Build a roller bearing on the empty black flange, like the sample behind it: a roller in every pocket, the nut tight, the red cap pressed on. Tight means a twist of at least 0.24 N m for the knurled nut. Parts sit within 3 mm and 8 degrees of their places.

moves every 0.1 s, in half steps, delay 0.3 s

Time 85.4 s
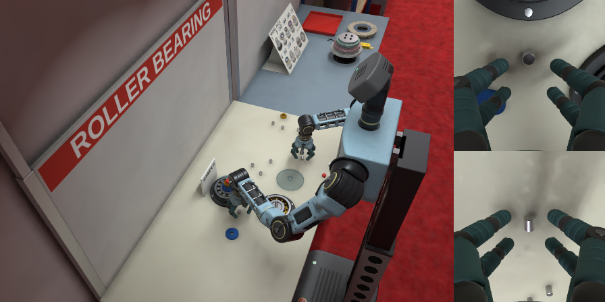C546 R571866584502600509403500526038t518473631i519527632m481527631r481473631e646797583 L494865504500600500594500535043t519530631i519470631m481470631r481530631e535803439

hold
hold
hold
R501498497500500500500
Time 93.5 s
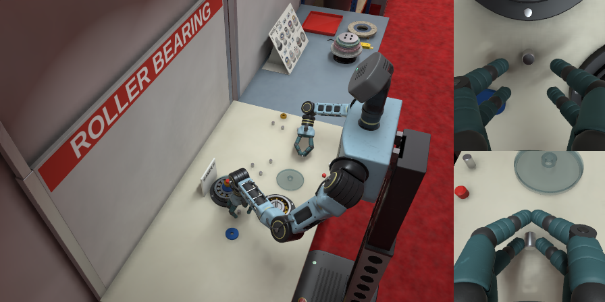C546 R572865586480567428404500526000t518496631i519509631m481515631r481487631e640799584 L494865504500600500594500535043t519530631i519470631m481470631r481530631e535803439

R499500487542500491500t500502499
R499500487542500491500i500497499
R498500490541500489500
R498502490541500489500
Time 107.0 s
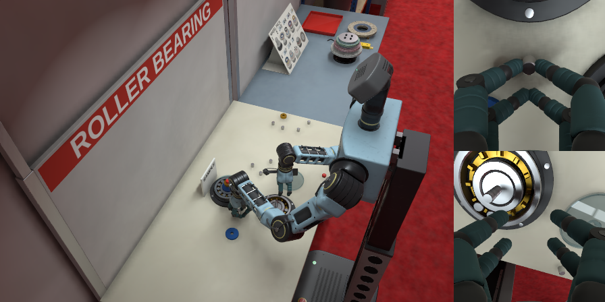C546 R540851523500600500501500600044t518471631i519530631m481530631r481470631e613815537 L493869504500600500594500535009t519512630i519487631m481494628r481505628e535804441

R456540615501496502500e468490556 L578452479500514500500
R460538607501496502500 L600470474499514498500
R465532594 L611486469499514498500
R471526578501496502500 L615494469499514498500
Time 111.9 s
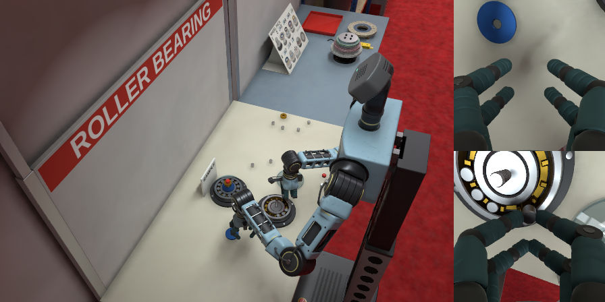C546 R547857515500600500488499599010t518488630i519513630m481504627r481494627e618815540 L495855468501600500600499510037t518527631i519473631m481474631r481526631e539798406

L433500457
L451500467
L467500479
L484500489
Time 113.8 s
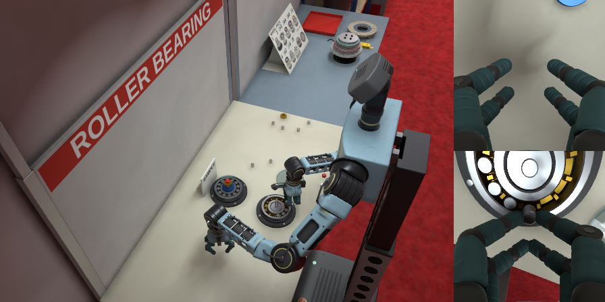C546 R549860511500600500487500599010t518488630i519513630m481504627r481494627e620815537 L472856454500600500600500510037t518527631i519473631m481474631r481526631e531792406

R503514501
R503512501
hold
hold
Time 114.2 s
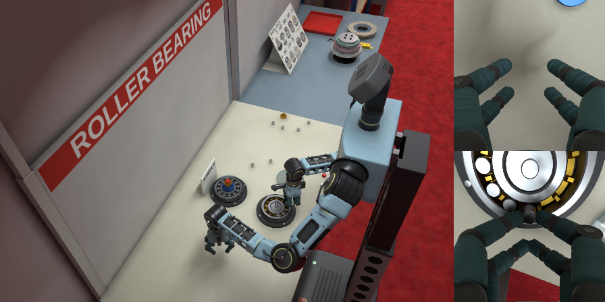C546 R549862511500600500487500599010t518488630i519513630m481504627r481494627e620815537 L472856454500600500600500510037t518527631i519473631m481474631r481526631e531792406

hold
Rt500515494i500476488m500484491r500516491
Rt500505498i500492497m500494497r500506497
R503496501t500499500i500501500m500501500r500499500
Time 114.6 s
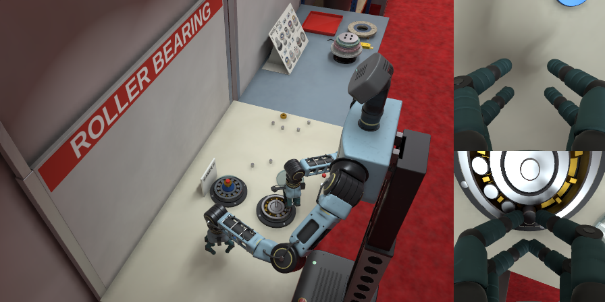C546 R549864511500600500487500599010t518488630i519513630m481504627r481494627e621815537 L472856454500600500600500510037t518527631i519473631m481474631r481526631e531792406

Rt500497500i500503500m500503500r500497500
R503490501t500495500i500505500m500505500r500495500
R503482501t500483500i500516500m500519502r500482502
R503466501t500486501i500514500m500520503r500481503e493500503
R505456502m500517503r500484503e493500505
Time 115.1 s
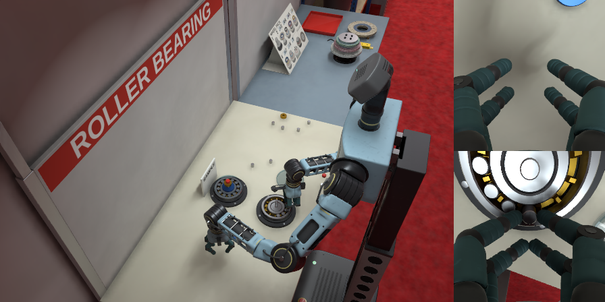C546 R549863511500600500487500599014t518485630i519515631m481506628r481492628e621815537 L472856454500600500600500510037t518527631i519473631m481474631r481526631e531792406

R521456513500502500500i500504500m500510501r500491501
R542466527m500505501r500495501
R568484545499504498500m500503500
R589502559499506498500
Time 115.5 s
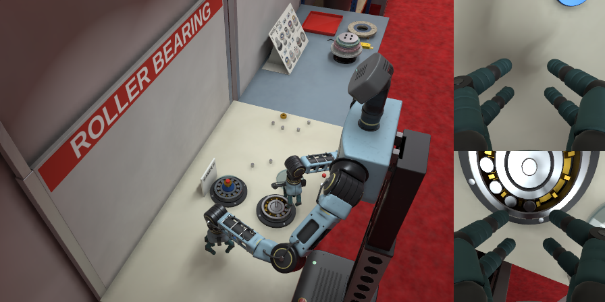C546 R549858511500600500487500599043t518471631i519529631m481526630r481474631e620815538 L472856454500600500600500510037t518527631i519473631m481474631r481526631e531792406

R601514567r500499500
R605520570500506500500m500501500
R605522570e610460561
R605522570502506499500e608450562
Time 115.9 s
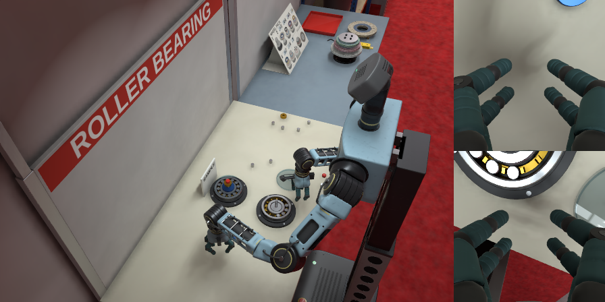C546 R560855518500600499490500599044t518470631i519530631m481529631r481471631e630815542 L472856454500600500600500510037t518527631i519473631m481474631r481526631e531792406

R600520568
R593520564502506499500
R582522553
R569524544502504499500
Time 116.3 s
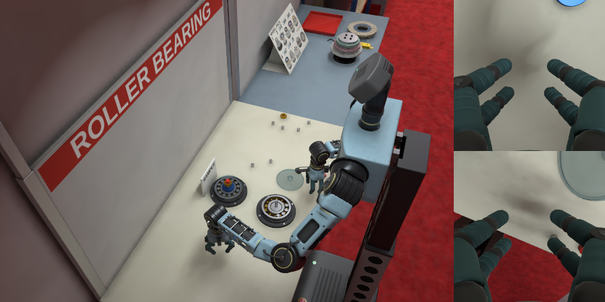C546 R578859530499600499493501600044t518470631i519530631m481530631r481470631e649808552 L472856454500600500600500510037t518527631i519473631m481474631r481526631e531792406

R549524531502504499500
R531526521
R517518510
R509510505500502500500
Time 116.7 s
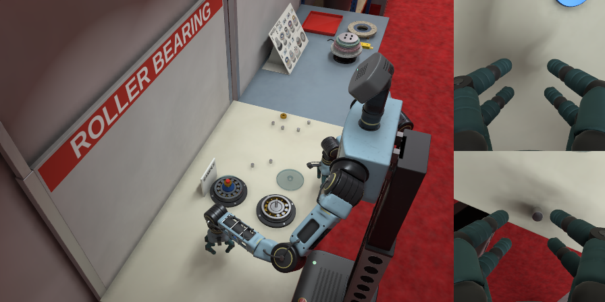C546 R591863539500600500496500600044t518470631i519530631m481530631r481470631e663798560 L472856454500600500600500510037t518527631i519473631m481474631r481526631e531792406

L502498499
hold
hold
R503514501t500512500i500489500m500489500r500512500
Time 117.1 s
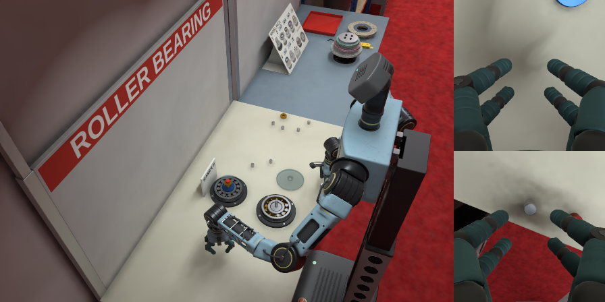C546 R594865541500600500497500600044t518470631i519530631m481530631r481470631e666795561 L472856454500600500600500510037t518527631i519473631m481474631r481526631e531792406

R501528502
R501532502t500512500i500489500m500489500r500512500
R501526502t500508500i500489500m500489500r500511500
R502516499i500496500m500496500r500505500
Rt500505500i500496500m500496500r500505500
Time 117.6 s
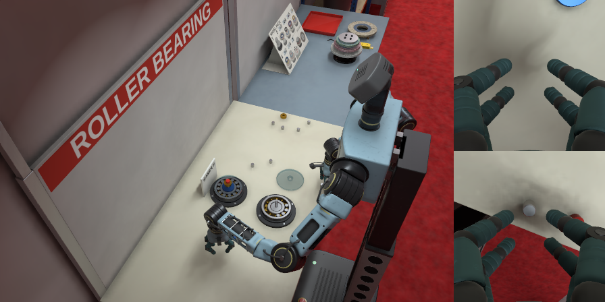C546 R594867541500600500497500600034t518476631i519526631m481526631r481475631e666795561 L472856454500600500600500510037t518527631i519473631m481474631r481526631e531792406

R502504499t500501500i500499500m500499500
Rt500508496i500486495m500487495r500514494
Rt500515492i500474487m500476488r500524487
R503500501t500519490i500470483m500473484r500527483
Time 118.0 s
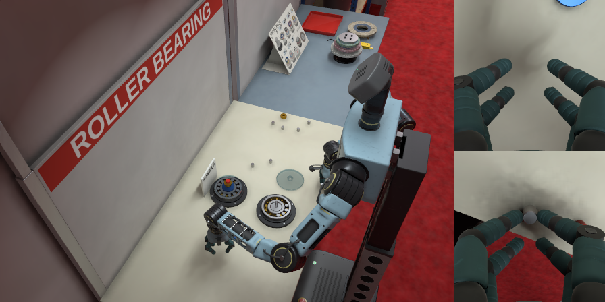C546 R594871541500600500497500600014t518486631i519516631m481515631r481486631e665796560 L472856454500600500600500510037t518527631i519473631m481474631r481526631e531792406

Ri500471484m500480488r500520488
Rt500519490i500469482m500478487r500521486
R502498499r500522486
R502496499
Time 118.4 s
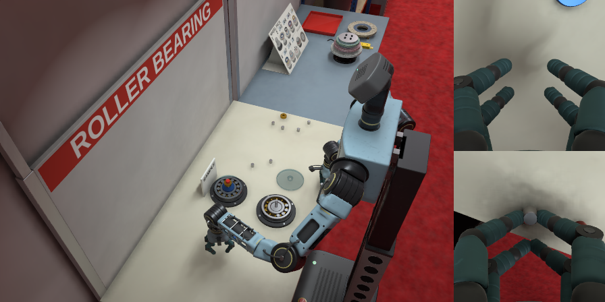C546 R594871541500600500497500600010t518488630i519514630m481506628r481496627e665796560 L472856454500600500600500510037t518527631i519473631m481474631r481526631e531792406

R502490499
R503484501
R502476499500496500500e501496513
R501464497500488500500e497494519
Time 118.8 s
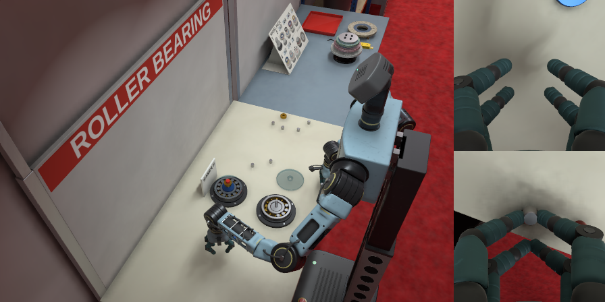C546 R594871541500600500497500600009t518489630i519514630m481506628r481496627e665796560 L472856454500600500600500510037t518527631i519473631m481474631r481526631e531792406

R488452492500482500500
R467442484500476500500
R442448473500474500500
R420462461500472500500
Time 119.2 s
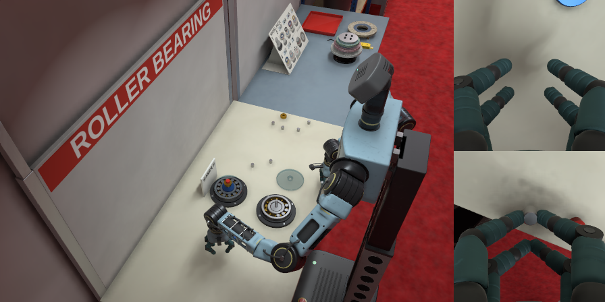C546 R594868541500600500496500600009t518489630i519514630m481506628r481496627e665795562 L472856454500600500600500510037t518527631i519473631m481474631r481526631e531792406

R405478452500472500500
R397488449500472500500t500519491i500468481m500478486
R395492450500472500500
R397494449500472500500
